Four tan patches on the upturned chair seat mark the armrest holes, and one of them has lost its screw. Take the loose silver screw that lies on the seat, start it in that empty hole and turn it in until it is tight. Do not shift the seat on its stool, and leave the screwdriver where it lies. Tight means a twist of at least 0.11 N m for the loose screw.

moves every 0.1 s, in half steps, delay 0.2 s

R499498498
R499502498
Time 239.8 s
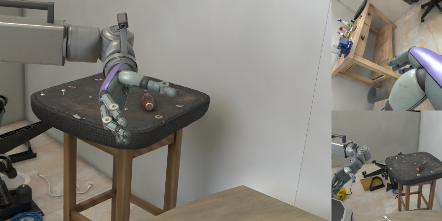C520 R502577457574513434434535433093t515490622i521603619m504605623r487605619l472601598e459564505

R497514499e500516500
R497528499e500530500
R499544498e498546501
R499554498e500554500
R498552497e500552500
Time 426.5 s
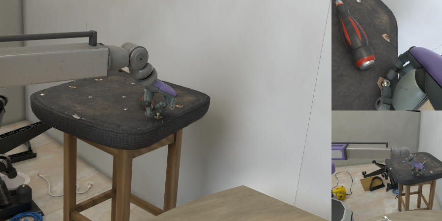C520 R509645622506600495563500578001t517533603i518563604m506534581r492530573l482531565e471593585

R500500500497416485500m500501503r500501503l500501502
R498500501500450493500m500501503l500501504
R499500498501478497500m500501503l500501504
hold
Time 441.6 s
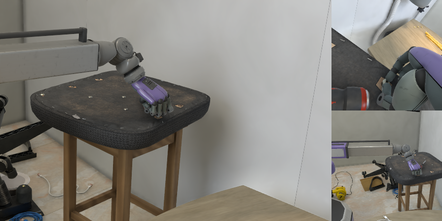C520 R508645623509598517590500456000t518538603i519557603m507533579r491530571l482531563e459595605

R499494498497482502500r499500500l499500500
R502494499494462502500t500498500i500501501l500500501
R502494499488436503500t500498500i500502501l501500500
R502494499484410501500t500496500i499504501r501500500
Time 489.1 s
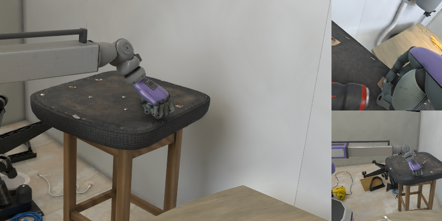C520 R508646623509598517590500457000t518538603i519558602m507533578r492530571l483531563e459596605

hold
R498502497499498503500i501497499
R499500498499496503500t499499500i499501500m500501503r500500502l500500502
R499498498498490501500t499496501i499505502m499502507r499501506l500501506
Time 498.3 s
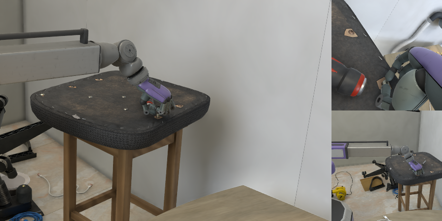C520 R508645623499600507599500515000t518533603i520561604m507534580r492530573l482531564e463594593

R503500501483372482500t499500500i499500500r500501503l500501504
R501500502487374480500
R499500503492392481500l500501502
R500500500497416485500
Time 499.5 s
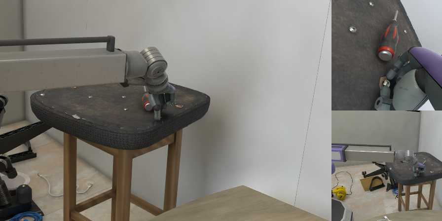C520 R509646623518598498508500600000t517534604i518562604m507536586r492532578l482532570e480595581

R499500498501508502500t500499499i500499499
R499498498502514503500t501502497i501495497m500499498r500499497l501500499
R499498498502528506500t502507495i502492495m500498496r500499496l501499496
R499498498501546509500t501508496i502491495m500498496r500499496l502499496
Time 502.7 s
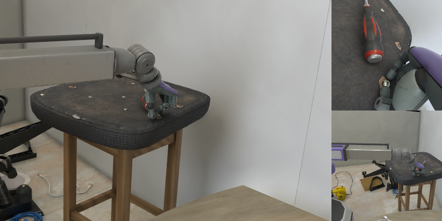C520 R509646623513599494537501593002t518532604i518564605m506536586r492531578l482532569e475594583

R499500498501466494500
hold
hold
hold
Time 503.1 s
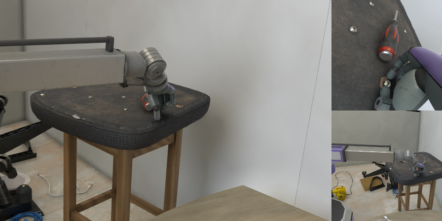C520 R509646623519598499508500600002t518532604i518564605m506536586r492532578l482533571e480595581

Rt500502500i500499500
R497498499500502500500t500505500i501496499
R497500499498504501500
R499500498498506501500i501496499
R500498500501508502500t500498500i500496499
R500498500501514502500t500500498i500497499r500499499l501500499
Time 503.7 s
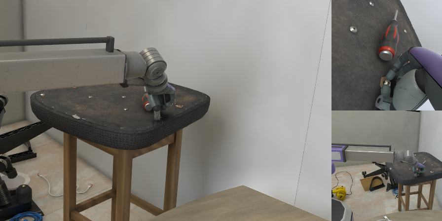C520 R509646623518598498510500600000t517536604i519561604m506536586r492532578l482533571e480595581

R499498498502528506500t501505496i501494497m501499496r500499496l501499497
R498498497501546509500m501498496l502499496
R499498496506578513500t500502499i500499499m500498496r500499496l502499496
R499502496509606518500t500502500i500499500m500498496r500499496l501499496
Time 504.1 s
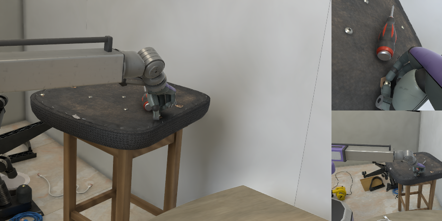C520 R509646623515599496523500597000t518537602i519558603m506535584r492531576l482532569e477595582

R498502494517622518500t500503500i500498500m500498496r500499496l501499496
R498502494519626514500i500497500m500499496r500499496
R497504495521626510500r500499496
R497504495523628506500t501501500m500501499r500500497l500501500
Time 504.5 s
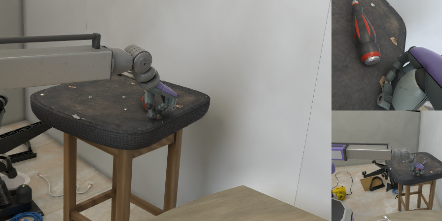C520 R508646623500600500586500551000t517539602i519558602m507533579r492530572l483531563e467595589

R495504496524628501500r500500499l500501502
R495504496521620496500m500501501
R495504496514580496500
R498504497t500502499r499500500
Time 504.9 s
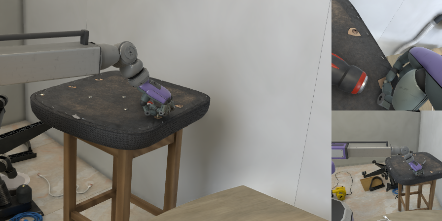C520 R508646623505599516595500470000t518538603i519558603m507533578r492529571l483531563e460596602

R498504497500508500500
hold
hold
R498502497498496501500t500501499i500498499
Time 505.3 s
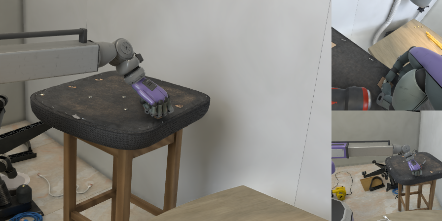C520 R508646623509598517589500455000t518538603i519557603m507534578r491529572l483531563e459596605

R498498497498492501500t501500500i500499500l501500500
R499498496498486501500t500499500i500501500l501500500
R499496496497476502500l501500500
R501494497489450502500t500498500i500502500l500500501
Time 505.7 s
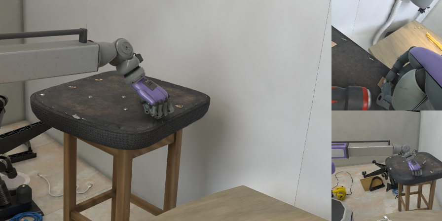C520 R508646623508598517591500458000t519538603i519558603m507534578r491529572l483531563e459596604

R502492499485424503500t500498500l500500501
R502494499481398501500t500496500i499504501r500500501
R502496499479382497500t499496500i499504501m500501503r500501503l500501502
R502498499477374491500t499497501m500501505l500500504
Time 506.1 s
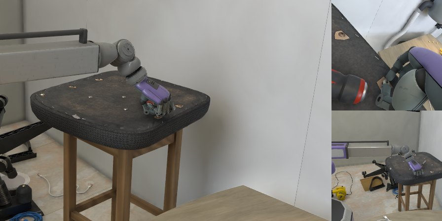C520 R508645622501599511600500495000t519535603i519559603m507534579r491529572l482531563e462594596

R503498501479372487500i499502501m500501505r500501503l500500505
R501498502483374482500i500501501m500501505r500501503l500500504
R501500502488376482500r500501503
R499502503492392481500m499501502l500501502
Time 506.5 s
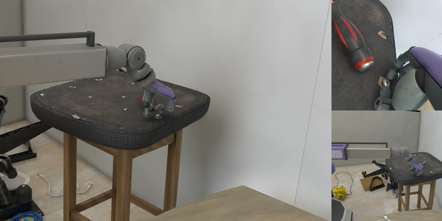C520 R508645622504600496571500571002t518532604i518563604m507535584r491531576l482531568e471594585

R501502502497416485500l500501502
R500500500500450493500m500501501
R499498498501478497500
R499498498
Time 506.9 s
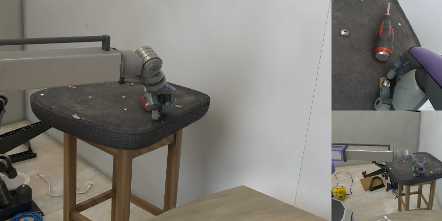C520 R509646623518598498513500599003t518532604i518564605m506536586r491531578l482532570e480595581

hold
hold
Rt500504500i500497500
R497498499500502500500t500505500i500495499
R497500499500504500500
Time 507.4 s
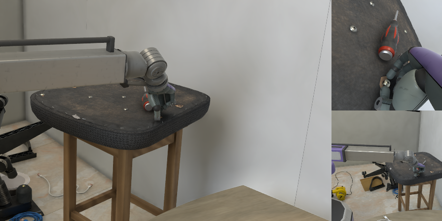C520 R509646623519598499508500600003t518532604i518564605m507536587r491532578l482532570e480595581

R497500499501506502500i501495499
R499500498499508503500t500499499i500498499
R499500498499514503500t501503497i501495497m500499497r500499496l501500498
R501498497501528504500t501502498i501497498m500498496l502499496
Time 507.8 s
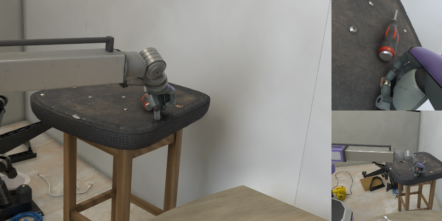C520 R509646623518598498511500599000t517536604i519559604m507536587r491532578l482532570e480595581

R501498497503546508500t501504499i501497499m500498496r500499496
R499498496507578514500t500503499i500497499m500498496r500499496l501500497
R499500496509606518500m500499496r500499496l501500498
R497502495515622519500r500499496
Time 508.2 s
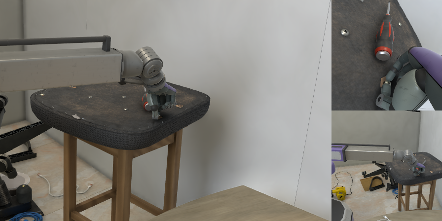C520 R509646623513599495533500594000t518537603i520558603m507535583r492531575l483531566e475595583

R497502495519626514500t500502500i500497500
R497504495521626510500t500502500i500496499
R497504495522626504500
R495504496524628501500i501496499
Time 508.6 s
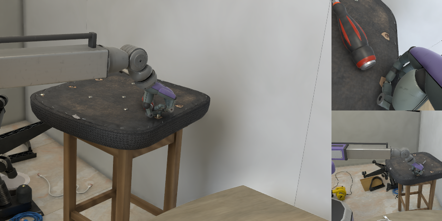C520 R508646623499600502591500542000t518538602i519557603m507534579r492530572l483531564e464595591

R495504496521618496500
R495504496514582496500t500502499r500500499
hold
hold
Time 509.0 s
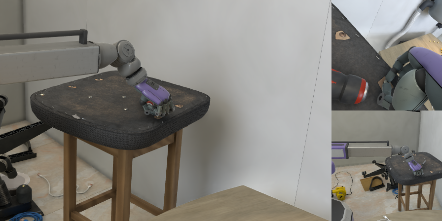C520 R508646623507598517593500463000t518538603i520557603m507534579r492530572l483531564e459596604

hold
R498502497498498501500t500502499i500497499l500500501
R498498497498494501500t500501500i500499500r500500499l500500501
R498498497498486501500t500499500i500501500r499500500l501500500
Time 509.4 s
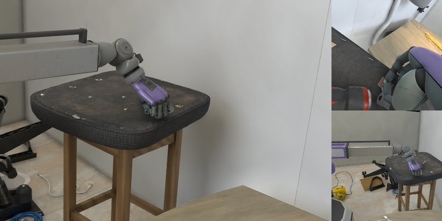C520 R508646623509598517590499456000t518538603i520557603m507534579r492530572l483531564e459596605

R499496496497474502500r500500501l501500500
R501494497491450504500t500499500i500501500r501500500
R502494499485422503500t500498500i500501500r500500499
R502494499481398501500t500496501i500503501r500500499
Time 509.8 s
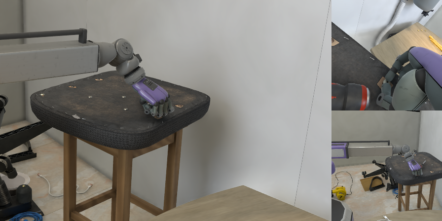C520 R508646623506599516594500467000t518537603i520558603m507534579r492530573l483531564e460595601

R502496499479384497500t500496500i499505501m500501502r499500501l500501502
R502496499477376491500m500501505r499501503l499501504
R503498501479372487500m500502506
R501498502483372482500r500501503
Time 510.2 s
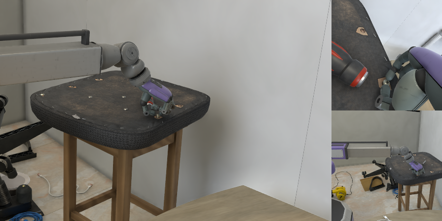C520 R508645622499600503594500535000t518533603i519562604m507534580r492530573l483531565e465594590

R501500502488374482500t499499501m500501503r500501502l500501502
R499500503492392481500l500501502
R500502500497416485500i499500500r500500501l500501503
R498502501499450491500
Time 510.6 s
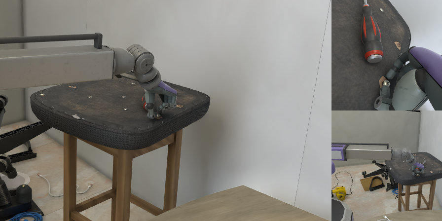C520 R509646622512599495537500593002t518532604i519563604m507536586r491531577l482532568e476594582

R499500498
hold
hold
hold
